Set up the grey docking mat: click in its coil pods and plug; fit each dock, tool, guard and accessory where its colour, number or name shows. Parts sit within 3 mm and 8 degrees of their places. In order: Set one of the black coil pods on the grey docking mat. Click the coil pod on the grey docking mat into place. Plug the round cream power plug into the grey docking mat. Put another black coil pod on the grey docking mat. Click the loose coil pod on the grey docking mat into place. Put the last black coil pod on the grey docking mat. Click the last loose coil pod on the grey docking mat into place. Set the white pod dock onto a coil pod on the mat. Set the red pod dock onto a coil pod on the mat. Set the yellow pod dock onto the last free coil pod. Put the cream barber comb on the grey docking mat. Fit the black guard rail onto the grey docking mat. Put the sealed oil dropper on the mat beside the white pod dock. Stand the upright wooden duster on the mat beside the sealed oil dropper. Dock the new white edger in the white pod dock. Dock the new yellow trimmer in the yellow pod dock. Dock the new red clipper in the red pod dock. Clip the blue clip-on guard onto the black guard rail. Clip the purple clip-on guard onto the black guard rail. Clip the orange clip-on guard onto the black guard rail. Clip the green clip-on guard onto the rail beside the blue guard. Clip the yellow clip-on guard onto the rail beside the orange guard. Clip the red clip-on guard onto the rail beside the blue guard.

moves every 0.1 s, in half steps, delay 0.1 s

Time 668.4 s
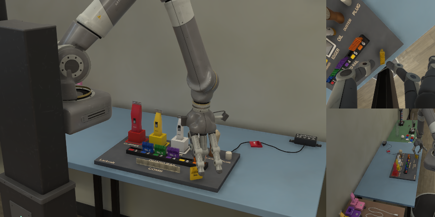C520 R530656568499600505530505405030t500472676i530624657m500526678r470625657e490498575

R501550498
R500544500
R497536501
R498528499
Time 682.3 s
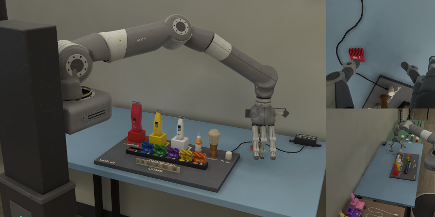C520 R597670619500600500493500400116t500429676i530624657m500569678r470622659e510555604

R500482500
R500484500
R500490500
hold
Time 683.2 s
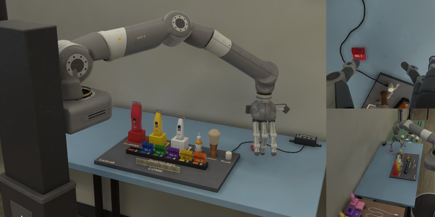C520 R597666619500600500493500400116t500429676i530624657m500569678r470622659e510553604

B540500499
B538500499
B527500499
B511500499
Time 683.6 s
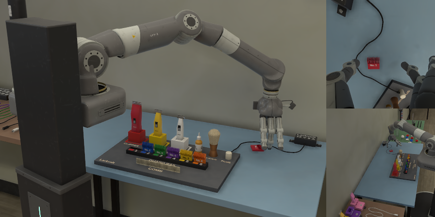C520 R608666633500600500493500400116t500429676i530624657m500569678r470622659e519553616

hold
hold
hold
hold
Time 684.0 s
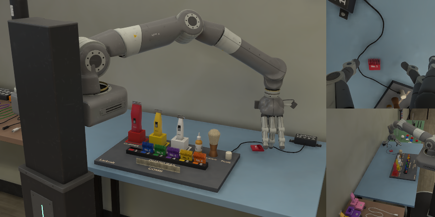C520 R608666633500600500493500400116t500429676i530624657m500569678r470622659e521553618

hold
hold
hold
R499500502t500501500m500499500r500502498
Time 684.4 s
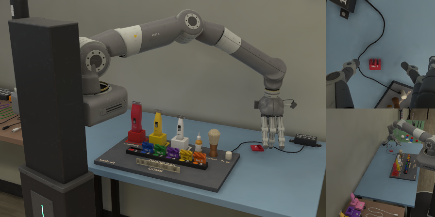C520 R608666633500600500493500400116t500429676i530624657m500569678r470622659e521553618

R497498505499498502500t500509500m500491500
R491500511501496503500t500512500m500488500
R487514518501494506500m500488500r500503497
R482526522500494507500t500506500m500488500
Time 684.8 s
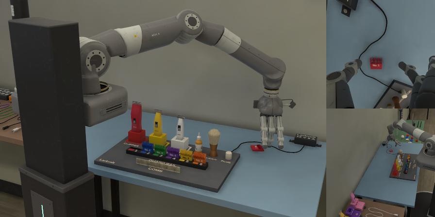C520 R607666635499600500495500400099t500437676i530624657m500560678r470621660e521553619

R486528519500494504500t500504500m500488500
R489524514501496503500t500505500m500488500
R493512507501498503500t500508500m500488500
R499504502t500509500m500495500
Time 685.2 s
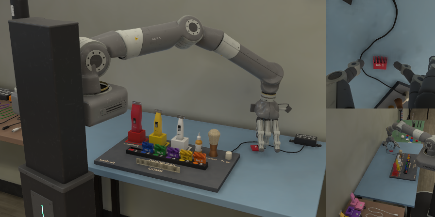C520 R604672639495600500499500400080t500443676i530624657m500545678r470621661e521558620

Rt500509500m500495500
Rt500511500m500496500
Rt500507500m500499500
Rt500503499i500498502m500494499r500503498
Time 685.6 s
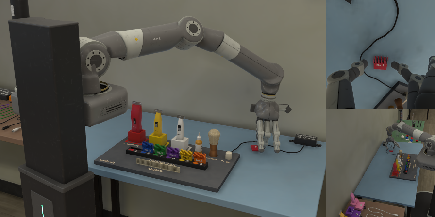C520 R604672639494600500499500400062t500454676i530624657m500539678r470621661e522559619

Rt500504500i500501500m500499500r500504496
Rt500503500i500500501m500497500r500503497
Rt500503500i500500499m500501500
Ri500499500m500497500
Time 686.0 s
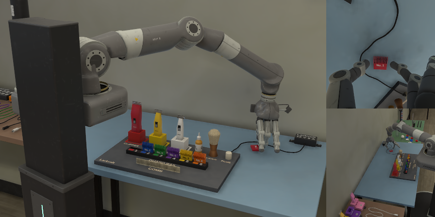C520 R604672639494600500499500400056t500458676i530624658m500537678r470624658e522559619

R500510500t500502500i500501499m500501500r500501499
R499520502t500502500
R498526499
R500522500
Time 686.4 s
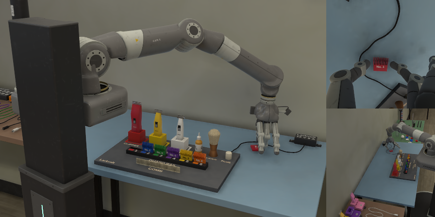C520 R604675639494600500499500400054t500459676i530625657m500537678r470624657e522561619

R500512500
R500504500
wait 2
Rt500509500m500492500
Rt500502500m500498500
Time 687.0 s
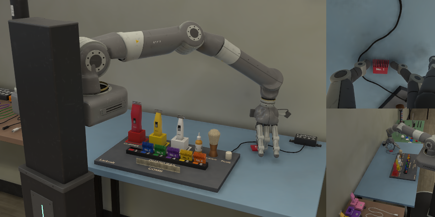C520 R604677639495600500499500400054t500460676i530624657m500537678r470625657e522563619

Rt500504499i500495504m500494499r500495504
Rt500505499i500493506m500494499r500493506
Ri500492506r500492506
Ri500492506r500492506
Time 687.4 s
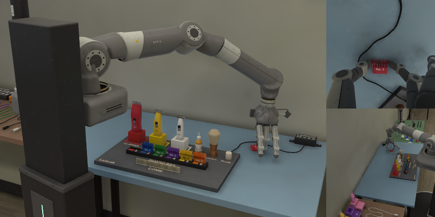C520 R604678639494600500499500400043t500464675i530621660m500531677r470621660e522563619

Ri500492505m500496499r500492506
Ri500494504m500495499
Rt500504499i500495504r500493504
Rr500494504
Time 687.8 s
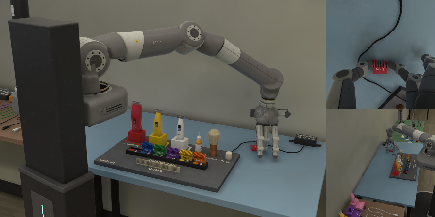C520 R604678639494600500499500400042t500466675i530611667m500530677r470612667e522563619

Ri500495503
R498492499
R498478496
R490462487503492499500
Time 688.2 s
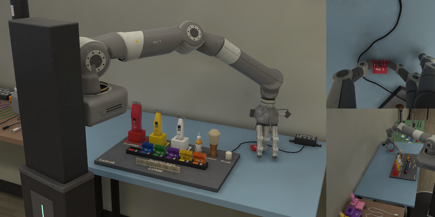C520 R604677639494600500499500400041t500466675i530606670m500530677r470606671e522562619

R473450464506482499500
R456448445510476499500
R441462431512470500500
R435476422513464498500
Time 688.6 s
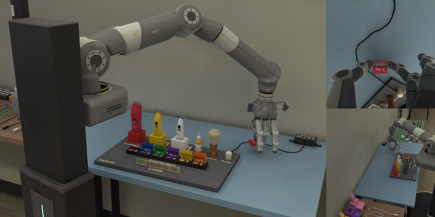C520 R598667632496600504511505401041t500466675i530605671m500530677r470606671e519544617

R431484418518462494500
R430486412520462491500
R436488421522468488500
R449492438525474487500e500446397
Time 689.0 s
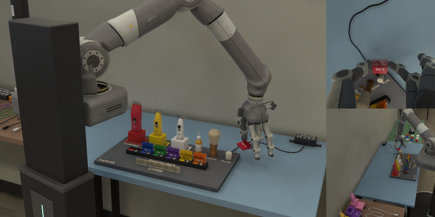C520 R583663614498599516539515409041t500466675i530605670m500530677r470606671e518522601

R454494446524476484500e499462406
R458496450524480484500e497472402
R463496454525484482500e498482396
R468496457526486481500e498490393
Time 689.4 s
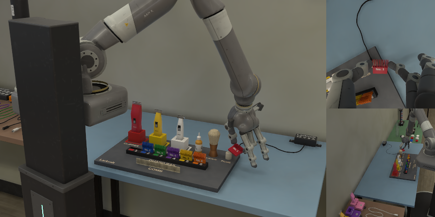C520 R573661601506594534558524422041t500466675i530605670m500530677r470606671e517512578

R469496460524486480500e497498395
R469496462525486478500e495508401
R472496466528488477500e496518408
R474498465529490476500e497526406
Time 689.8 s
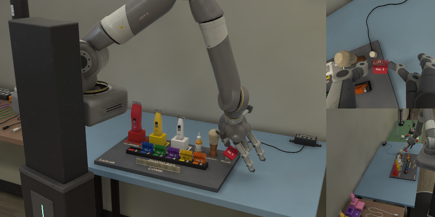C520 R566660593516584552570528434041t500466675i530605670m500530677r470606671e516511555

R473500464527490475500e499534410
R469500462531490469500e500544416
R466500460535490465500e503560415
R463500454537490462500e503576411
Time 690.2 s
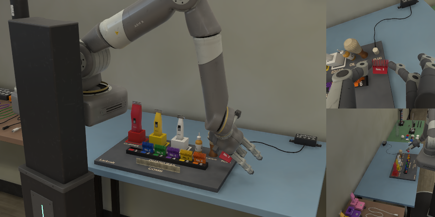C520 R560659585527566570580525445041t500466675i530605670m500530677r470606671e516518536

R459500449542492455500e502596405
R456504445544494452500e495620398
R455510447544496452500e479638393
R460524454538498458500e476640413
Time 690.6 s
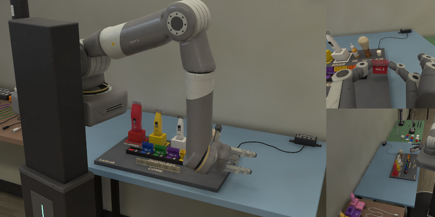C520 R552658575539532586589511456041t500466675i530605670m500530677r470606671e515538516

R475544473525498475500
R486556492511498490500
R494546499505498496500
R498528499
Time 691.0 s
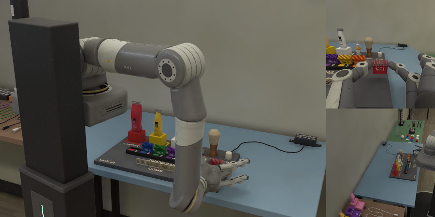C520 R546666568542506591591500458041t500466675i530605670m500530677r470606671e511563502

hold
hold
R499500502
hold
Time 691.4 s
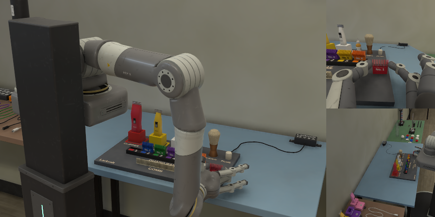C520 R546669568542505591591500458041t500466675i530605670m500530677r470606671e511567501

Rt500502500m500497500
Rt500501500m500499500
Rt500499500m500501500
Rt500497500m500502500
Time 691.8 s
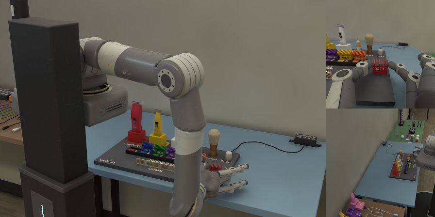C520 R546669568542505591591500458042t500466675i530605670m500531678r470606671e511567502

Rt500496500m500503500
Rt500496500m500503500
Ri500507496m500504500r500507496
Ri500512492r500513491
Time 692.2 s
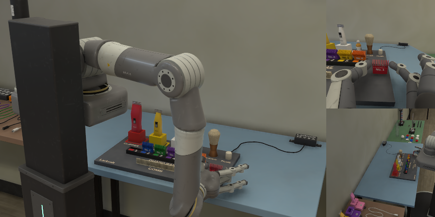C520 R546669568542505591591500458048t500462676i530605670m500534678r470606671e511567502

Ri500514490r500514490
Ri500511492m500501500r500511492
R500496500t500499500i500507494m500501500r500507494
R500488500i500505496
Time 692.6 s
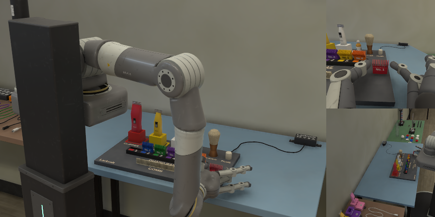C520 R546669568542505591591500458052t500461675i530620661m500537678r470621660e511567502

R500476500r500503497
R500458500
R500450500
R499460502
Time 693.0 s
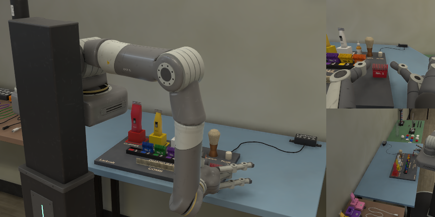C520 R546664568542506591591500458053t500461675i530625657m500537678r470622659e511561502

R499474502
hold
hold
hold
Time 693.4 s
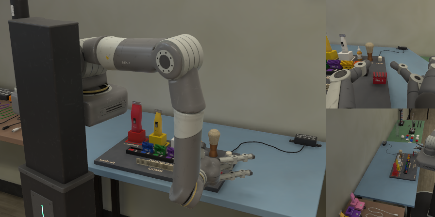C520 R546657568542506591591500458054t500461675i530625657m500537678r470622659e510555502

hold
B494500500
B480500500
R498498496 B465500500
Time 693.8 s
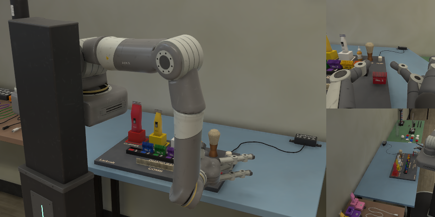C520 R546658568542506591591500458054t500461675i530625657m500537678r470622659e509555501

B455500500
B454500500
B461500500
B476500500
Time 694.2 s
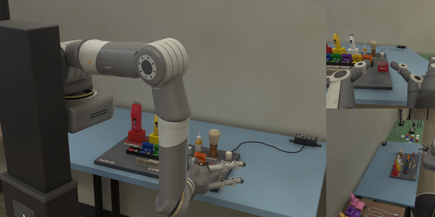C520 R534657553542505591591500458054t500461675i530625657m500537678r470622659e498555487

B491500500
hold
hold
hold
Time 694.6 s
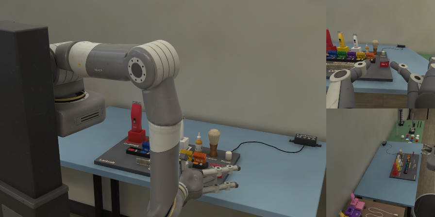C520 R531658548542505591591500458054t500461675i530625657m500537678r470622659e495555482

hold
hold
R502490504499500506500t500501500m500499500r500503497
R503480507495502516500t500509500m500490500
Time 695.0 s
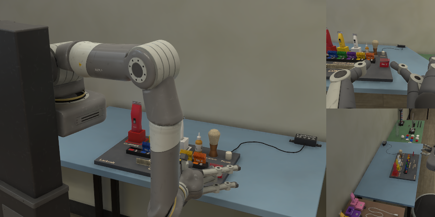C520 R531658548542505591591500458054t500461675i530625657m500537678r470622659e495555482

R509484515486504534500t500511500m500488500
R517490522479508553500t500511500m500488500r500503497
R521494527477512561500t500501500m500499500
R520496529476516562500t500503499i500496503m500494498r500501499
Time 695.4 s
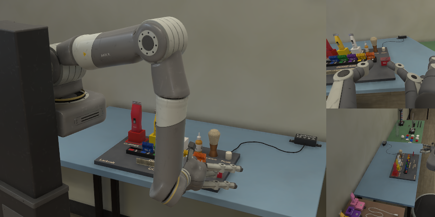C520 R533655551541524588587519454034t500470675i530625657m500527678r470621660e501539496

R518498528475520560500t500504500i500501500m500496500r500504497e507406622
R518498528475524555500t500504500i500501499e492414612
R518498525475528553500t500503501e488426619
R519500526473528547500t500500501m500499500
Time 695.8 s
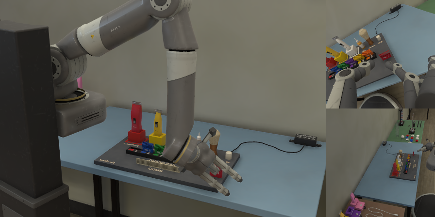C520 R537655557534557575563545437026t500473675i530624657m500522678r470623659e504519523

R518500528474528543500t500501500
R516500524475528536500t500502499i500500501m500497499r500499500
R513502520477526533500t500502500i500501500m500500501r500500499
R513502520478526531500i500499501m500497499r500500501
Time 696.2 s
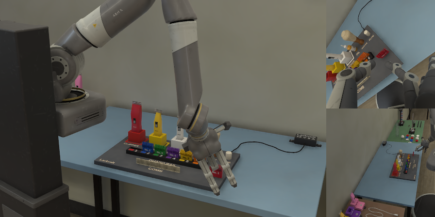C520 R541656562526579555531547418024t500474676i530625657m500521678r470624657e499508548

R513502520478528529500t500503499i500496504m500495498r500497503
R513502520475528525500t500501500i500500499m500501500r500501500
R513502520476526523500i500501499
R513504520477526521500i500503497
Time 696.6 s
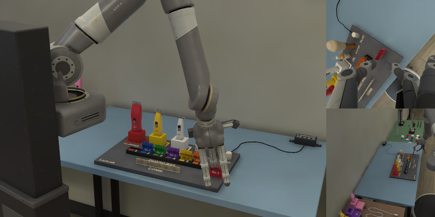C520 R543656566517592536503537407018t500476675i530622659m500518677r470623658e495505565

R513506520476530520500i500505496
R513504520474532519500
R512504522472532518500i500502498
R512514519474528515500
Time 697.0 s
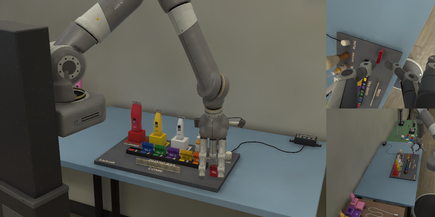C520 R546657569508598517477518404022t500476676i530624657m500521678r470625657e490509585

R512528515479522511500
R506538509486514508500
R501544503493506503500
R500542500
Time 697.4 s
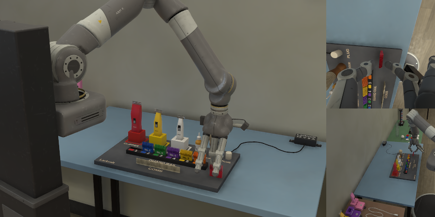C520 R548662572500600500460500408022t500476676i530625657m500521678r470625657e488521603

R501534498
R500522500
hold
R498502499
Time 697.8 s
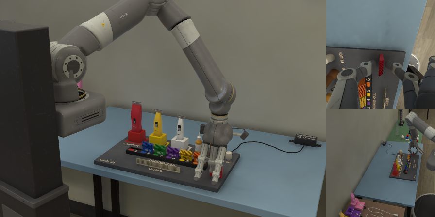C520 R548670572500600500459500409022t500476676i530625657m500521678r470625657e491526603

hold
hold
Rt500504500m500495500
hold
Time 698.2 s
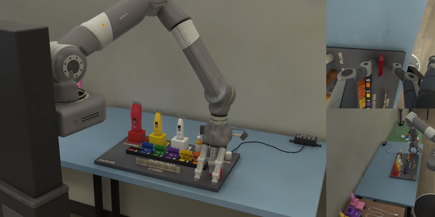C520 R548670572500600500459500409022t500476676i530625657m500521678r470625657e491526603

Rt500504500m500495500
Rt500504500m500495500
Rt500504500m500495500
Rt500504500m500495500
